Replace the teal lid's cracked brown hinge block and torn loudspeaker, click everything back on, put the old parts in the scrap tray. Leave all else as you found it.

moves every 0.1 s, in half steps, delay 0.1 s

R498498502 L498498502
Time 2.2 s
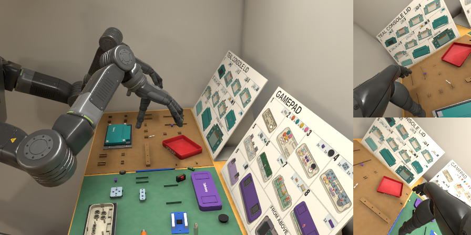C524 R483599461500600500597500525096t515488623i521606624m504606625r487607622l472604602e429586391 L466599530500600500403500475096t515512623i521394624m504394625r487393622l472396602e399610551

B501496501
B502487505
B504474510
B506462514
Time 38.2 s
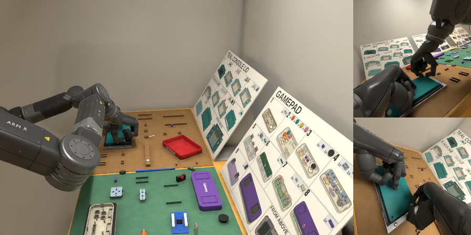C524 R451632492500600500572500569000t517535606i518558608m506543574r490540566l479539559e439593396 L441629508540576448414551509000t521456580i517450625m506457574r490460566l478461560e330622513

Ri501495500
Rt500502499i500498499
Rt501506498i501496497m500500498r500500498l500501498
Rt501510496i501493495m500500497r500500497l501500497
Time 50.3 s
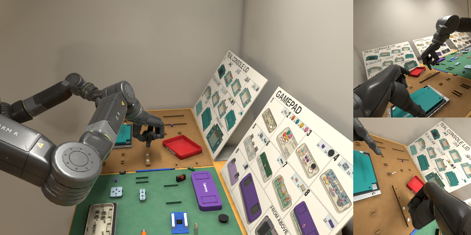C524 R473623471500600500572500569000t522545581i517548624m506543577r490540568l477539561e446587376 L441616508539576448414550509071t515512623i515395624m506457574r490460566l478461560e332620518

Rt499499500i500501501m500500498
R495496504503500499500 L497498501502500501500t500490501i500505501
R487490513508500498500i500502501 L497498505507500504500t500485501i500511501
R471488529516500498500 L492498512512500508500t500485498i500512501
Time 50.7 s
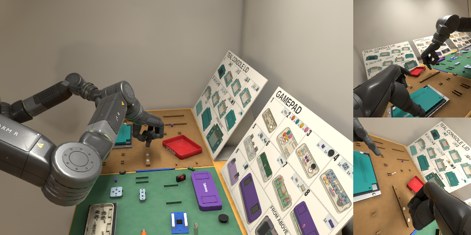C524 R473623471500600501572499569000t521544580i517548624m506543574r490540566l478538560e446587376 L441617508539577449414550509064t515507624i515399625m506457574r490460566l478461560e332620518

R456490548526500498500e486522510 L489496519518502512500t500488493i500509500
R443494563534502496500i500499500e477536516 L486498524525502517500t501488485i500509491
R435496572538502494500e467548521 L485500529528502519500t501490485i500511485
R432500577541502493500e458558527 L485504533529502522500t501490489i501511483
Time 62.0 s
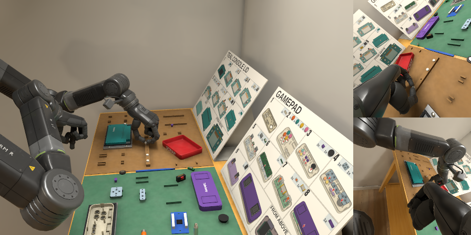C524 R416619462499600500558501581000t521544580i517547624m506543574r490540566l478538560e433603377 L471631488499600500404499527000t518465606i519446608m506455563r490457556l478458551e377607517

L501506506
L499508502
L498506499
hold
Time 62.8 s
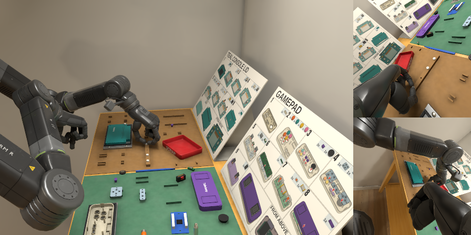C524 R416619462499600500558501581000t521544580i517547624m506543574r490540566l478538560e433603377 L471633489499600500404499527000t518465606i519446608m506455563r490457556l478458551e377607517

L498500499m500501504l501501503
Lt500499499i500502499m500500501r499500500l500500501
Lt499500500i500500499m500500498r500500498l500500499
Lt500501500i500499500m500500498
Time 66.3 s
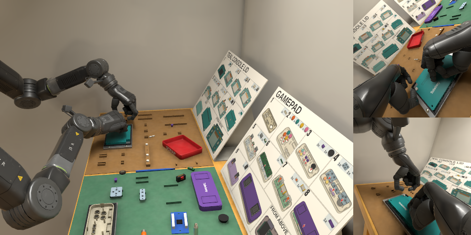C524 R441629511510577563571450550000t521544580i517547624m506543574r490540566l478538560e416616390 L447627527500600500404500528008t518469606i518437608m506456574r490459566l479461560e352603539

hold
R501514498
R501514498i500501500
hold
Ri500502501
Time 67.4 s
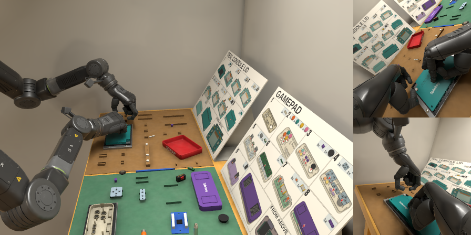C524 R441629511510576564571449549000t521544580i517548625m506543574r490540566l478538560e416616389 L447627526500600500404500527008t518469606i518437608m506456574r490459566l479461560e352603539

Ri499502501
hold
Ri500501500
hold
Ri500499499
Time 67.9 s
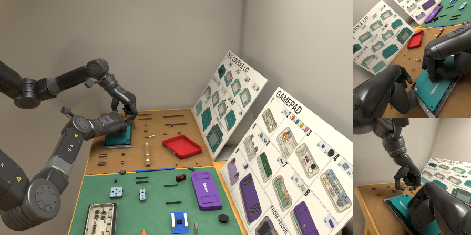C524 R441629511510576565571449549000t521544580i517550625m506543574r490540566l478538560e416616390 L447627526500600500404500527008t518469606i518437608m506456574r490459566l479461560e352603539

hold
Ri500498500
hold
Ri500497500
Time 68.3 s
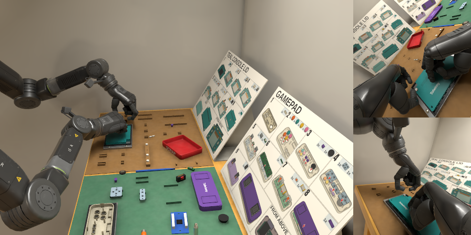C524 R441629511510576565571449549000t521544580i517550625m506543574r490540566l478538560e416616389 L447627526500600500404500527008t518469606i518437608m506456574r490459566l479461560e352603539

Ri500499500 L502500501
Ri500497499 L502508501
L502518501
L501522498
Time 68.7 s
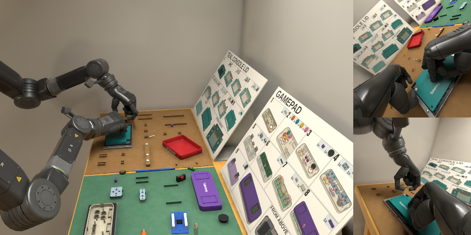C524 R441629511510576565571449549000t521544580i517549625m506543574r490540566l478538560e416616390 L447627527500600500404500527008t518469606i518437608m507456574r490459566l479461560e352603539

L501520498
L501514498
L503508499
L501504498
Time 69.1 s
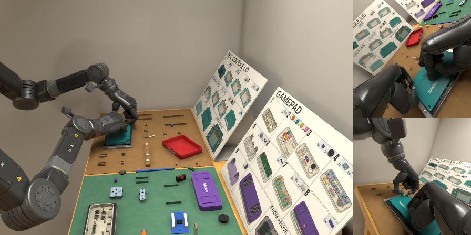C524 R441629511510576565571449549000t521544580i517549625m506543574r490540566l478538560e416616390 L447631527500600500404500527008t518469606i518437608m506456574r490459566l479461560e351604538

Ri500497499
hold
hold
Lt500495500i501505500
hold
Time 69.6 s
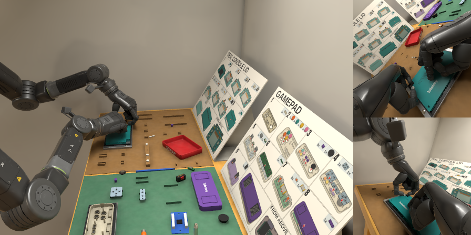C524 R441629511510576565571449549000t521544580i517548625m506543574r490540566l478538560e416616390 L447632526500600500404500527008t518469606i518437608m506456574r490459566l479461560e351604538

hold
Ri500496499 Li500505500
Lt500503500i500505500
Li500505500
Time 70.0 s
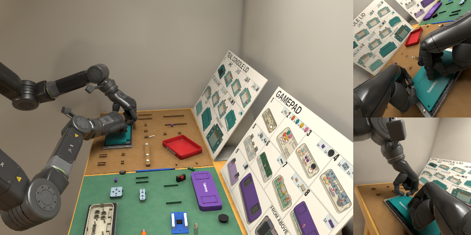C524 R441629511510576565571449549000t521544580i517548625m506543574r490540566l478538560e416616390 L447632527500600500404500527000t518465607i519443608m507456574r490459566l479461560e351604538

Li501505500
Lt500498499i500501499
Lt500493497i501504497m500500498r500500497l500499498
Lt501490496i501507495m500500497l500500497
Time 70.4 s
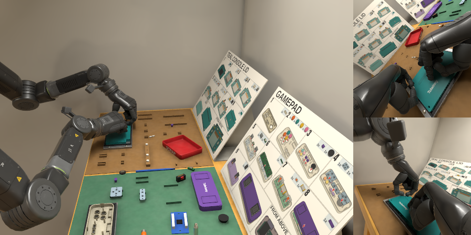C524 R441629511510576565571449549000t521544580i517548625m506543574r490540566l478538560e416616390 L447632526500600500404500527000t518467606i519446608m507456574r490459566l479461560e351604538

L500500500t501491496i502508495m500500497r500500497l501500497
L503502499t501490496i502509495m500500497r500500497l501500498
Lm500500497r500500497l501499498
Ri501495498 L501504498m500500497l500500498
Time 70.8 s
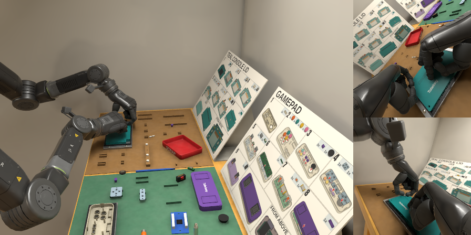C524 R441629511510576565571449549000t521544580i517548625m506543574r490540566l478538560e416616390 L447632527500600500404500527000t518465606i521446608m507456570r490460562l479461556e351604538

Lt501490495m500500497r500500497l500500498
hold
Ri501494498 Lm500500497r500499497l500499498
hold
Lt502490495m500500497r499499498l500499498
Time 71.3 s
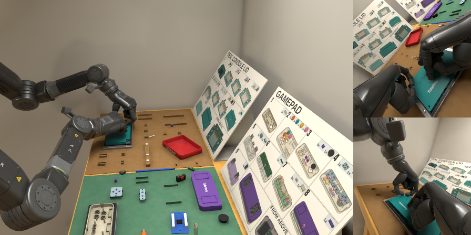C524 R441629511510576565571449549000t521544580i517548625m506543574r490540566l478538560e416616390 L447632527500600500404500527000t517465606i521446608m507456567r491459559l479460553e351604538

L501500498
hold
L501498498m500499499r500499499l500499499
Lt502491496
L501496498t502492496i499508495m500499499
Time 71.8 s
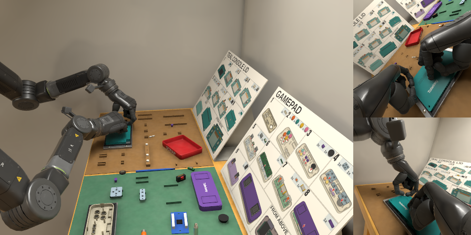C524 R441629511510576565571449549000t521544580i517548624m506543574r490540566l478538560e416616390 L447632527500600500404500527000t517465606i521446608m507456564r490459557l478459552e351604538

Lt502495498i499505497r500499499
Lt502496498
Li501504497r500499500
Ri500496498 Lm500500501
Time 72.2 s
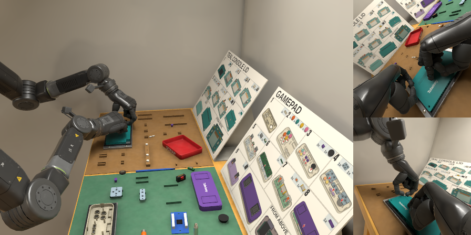C524 R441629511510576565571449549000t521544580i518547624m506543574r490540566l478538560e416616390 L447632527500600500404500528000t518465607i519446608m507455563r490457556l478458551e351604538

hold
Ri500497499 L501496498t501494497i501506497
L501494498
Lt501493497m500500499
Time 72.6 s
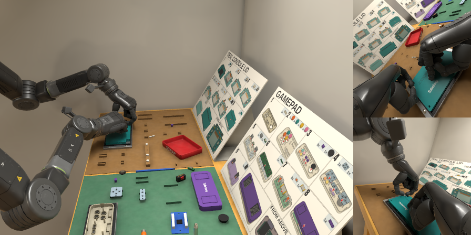C524 R441629511510576565571449549000t521544580i517547624m506543574r490540566l478538560e416616390 L447632527500600500404500527000t518465607i519446608m507455563r490457556l478458551e351604538

Lt501492496i501507496
Lt501491496i501508495
Lt501490495i501509494
Lt501489494
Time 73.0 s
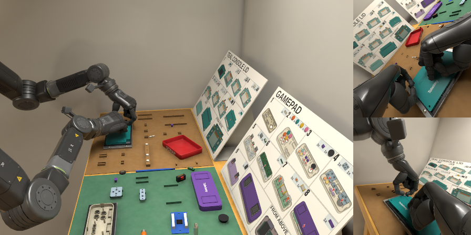C524 R441629511510576565571449549000t521544580i517548624m506543574r490540566l478538560e416616390 L447631527500600500404500527000t518465607i519446609m507455563r490457556l478458551e351604538

Li502510494
L501494498
Li502510493
L499496497
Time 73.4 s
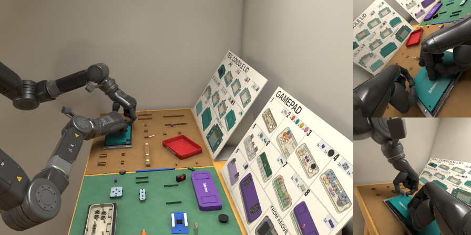C524 R441629511510576564571449549000t521544580i517548624m506543574r490540566l478538560e416616390 L447631527500600500404500527000t518465607i520447609m507455563r490457556l478458551e351604538

Lt501491495i500509494
Lt501494497i500506496r500500499
hold
Lt501493496
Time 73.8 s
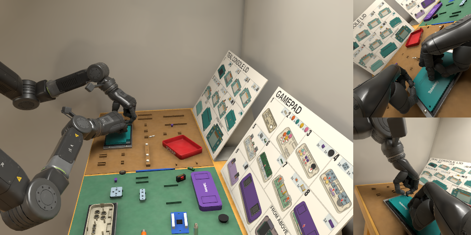C524 R441629511510576565571449549000t521544580i517548625m506543574r490540566l478538560e416616390 L447631527500600500404500527000t518465607i519446609m507455562r490457556l478458551e351604538

R499506497 L501498498t501494496
R499490497 L501496498t501494497i501505497
R495472482492500502500 L501492498t501495497
R483456457483496500500i500498499 L501486498m500500501r500500501l500500501
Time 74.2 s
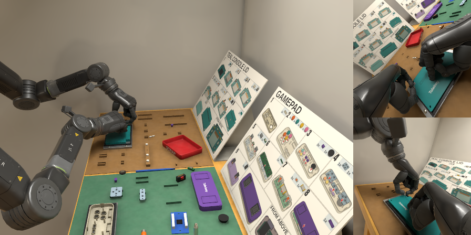C524 R441629511510576564572450549000t521544580i517547624m506543574r490540566l478538560e416616390 L447631527500600500404500527000t519465607i519446609m507455562r490457556l478458551e351604538

R469456428473492501500i500502500 L499482497
R459466407464488503500e554464452 L499480497t500495498m500500502
R454478397460488502500i500502501e551464450 L503482488
R450484394460488502500 L513484473
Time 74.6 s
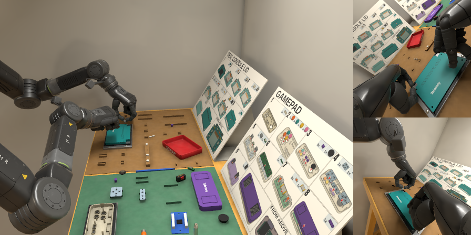C524 R435621496506587549569461561000t521544580i518545623m506543574r490540566l478538560e424611383 L448627527500600500404500527000t519465607i519446609m507455564r490457557l478458552e352603539

R449488393459488504500 L526490447
R450488392459486504500i499502501 L537492426
R452492396460488502500 L547496409
R458494402463488502500e524474475 L552496400
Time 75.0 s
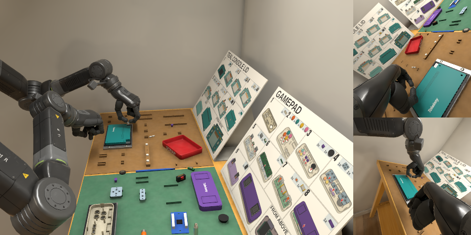C524 R425619475502597525564480574000t521544580i517547624m506543574r490540566l478538560e430606374 L453626516500600500404500527000t518465607i519446609m507455564r490457557l478458552e358604536

R461496414467490502500e519478482 L553498396
R468496430472492503500e515482488 L552502398
R474496449479494503500 L550506401
R485498466484496502500 L545508408
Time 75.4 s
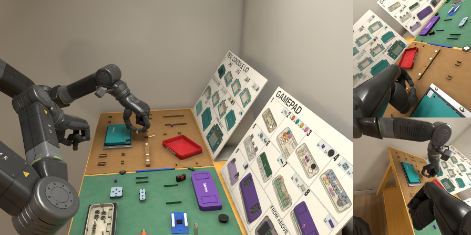C524 R418619459500600505559496580000t521544580i517547624m506543574r490540566l478538560e433602370 L464626496499600500404499527000t518465607i519446609m507455564r490457557l478458552e370606525

R490498479 L539510420
L531512436t500494497i501506496m500500499e534492475
L522514457e523490491
L512516479r499500499l500500499e508494498
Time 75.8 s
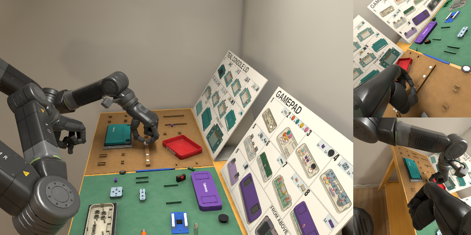C524 R417619455500600500559500581000t521544580i517547624m506543574r490540566l478538560e434601369 L471629481499600500404499528000t518465607i519447609m507455564r490457557l478458552e379605516

L503514492498500499500m500500499
hold
hold
hold
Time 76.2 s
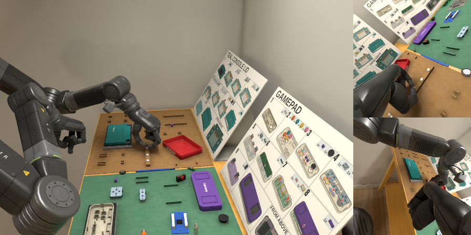C524 R417619455500600500558500581000t521544580i517547624m506543574r490540566l478538560e434601369 L472631480500600500404500528000t518465607i519447609m507455563r489457556l478458551e381605516

hold
hold
L496498502
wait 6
L497500501
L497504501
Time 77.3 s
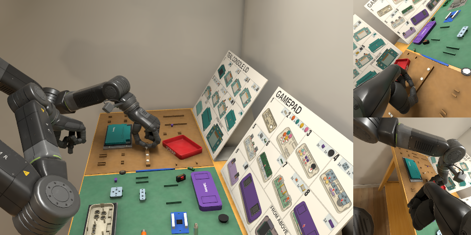C524 R417619455500600500558500581000t521544580i517547624m506543574r490540566l478538560e434601369 L472631480500600500404500527000t518465607i519447609m507455563r489457556l478458551e380605516

L499508502
L500510500
L498506499
hold
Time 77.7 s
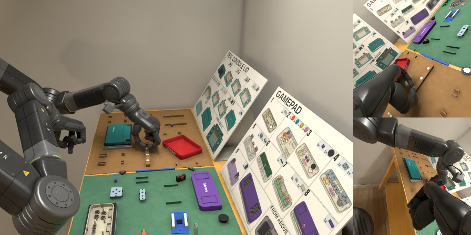C524 R417619455500600500558500581000t521544580i517547624m506543574r490540566l478538560e434601369 L472632480500600500404500527000t518465607i519447609m507455563r489457556l478458551e380605516

hold
hold
L498502499
Lt500496498i501504498
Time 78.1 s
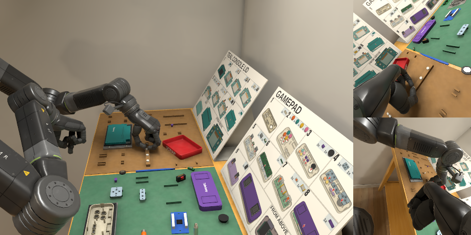C524 R417619455500600500558500581000t521544580i517547624m506543574r490540566l478538560e434601369 L472633480500600500404500527000t518465607i519447609m507455563r489457556l478458551e380605516

Lt500498499i500501499
Lt500501500i500499500
Lt500502500
L497498501t500503500i499498500
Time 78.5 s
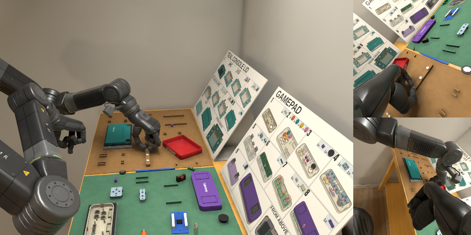C524 R417619455500600500558500581000t521544580i517547624m506543574r490540566l478538560e434601369 L472634480500600500404500528000t518465607i519446609m507455563r489457556l478458551e380606516

Lt500506501i499492500m500501503r500501502l501501502
Lt500503500m500501507r500501504l500501503
Lt500500499i499494499m500502507r501503505l501502506
Lm500501507r500501506
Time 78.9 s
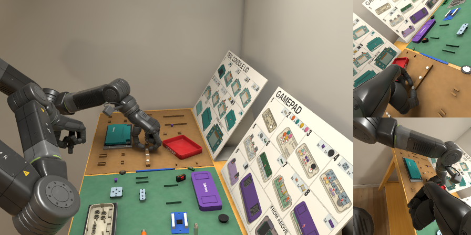C524 R417619455500600500558500581000t521544580i517547624m506543574r490540566l478538560e434601369 L472634480500600500404500528007t518470607i518440609m507456566r490458558l478459552e379606516

Lm499500505r500500504l501500503
Lr500500504l500500502
Lr500500502l500500502
Lm500499501r500500502
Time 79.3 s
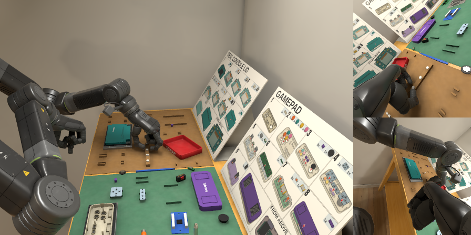C524 R417619455500600500558500581000t521544580i517547624m506543574r490540566l478538560e434601369 L472634480500600500404500527006t518468606i518437608m506457573r490460564l478460557e379606516

hold
L498490499r500500501l501500501
L498478499
L498462499
L498452499
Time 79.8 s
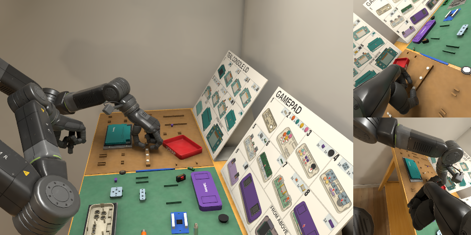C524 R417619455500600500558500581000t521544580i517547624m506543574r490540566l478538560e434601369 L472632480500600500404500527007t518468606i518437608m506456574r490460566l479461559e380605516

L500452500
L500464500
L498480499
L498490499
